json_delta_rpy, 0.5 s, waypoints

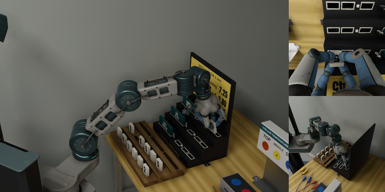R 568 -420 175, 31 -19 -93, 94 18 27, 19, tips 0 -19 157, 19 0 157, 0 19 157, -19 0 157. Base. Camera -805 -851 1101, 76 42 -49, 49 -87 0

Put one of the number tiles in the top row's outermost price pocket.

{"arm": {"position": {"x": 5.8, "y": -15.0, "z": -5.1}, "rotation": {"roll": 0.7, "pitch": -1.4, "yaw": 0.4}, "grip": 0.02, "thumb": {"thumb_x": 0.0, "thumb_y": 6.9, "thumb_z": -3.0}, "index": {"index_x": -13.0, "index_y": 1.0, "index_z": -6.0}, "middle": {"middle_x": 1.0, "middle_y": -11.9, "middle_z": -5.2}, "ring": {"ring_x": 9.0, "ring_y": 1.0, "ring_z": -5.0}}}
